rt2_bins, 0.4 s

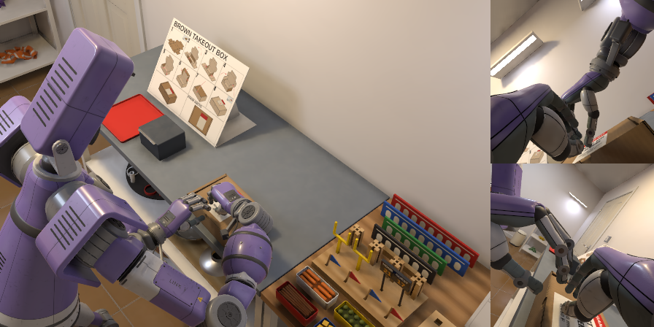R 438 -72 92, 7 50 -87, 11 86 50, 13, tips 14 32 125, 21 60 125, 4 60 125, -13 61 122. L 386 -86 106, 86 4 -50, -50 -2 -87, 20, tips 15 -29 124, 21 -64 125, 5 -64 126, -12 -65 121. Base. Camera -172 -927 1272, 46 55 -69, 77 -63 1

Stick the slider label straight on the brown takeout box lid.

0 129 128 136 128 128 128 222 128 131 128 128 128 128 128 128 128 128 128 128 128 128 128 128 128 128 200 128 128 128 128 128 128 128 128 128 128 128 128 128 128 128
